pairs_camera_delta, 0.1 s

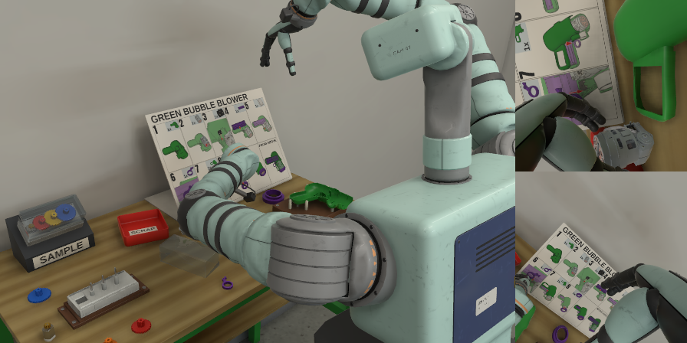R 45 -232 1070, -2 90 43, -59 -35 72, 81, tips 13 -10 103, 18 89 104, 3 90 105. L -170 102 1231, -61 79 -1, 30 23 -92, 58, tips 12 -4 104, 18 -74 105, 4 -75 105. Base. Camera 674, 2 -90 -43

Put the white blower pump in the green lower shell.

R: position x=+0 y=+0 z=+0 thumb thumb_x=+0 thumb_y=+0 thumb_z=+0 | L: position x=-6 y=+8 z=+0 rotation rx=+0.1 ry=+0.1 rz=+0.0 grip=+1 thumb thumb_x=+0 thumb_y=+0 thumb_z=+0 index index_x=+0 index_y=+0 index_z=+0 middle middle_x=+0 middle_y=+0 middle_z=+0 | base forward=+0 left=+0 turn_left=+0.0
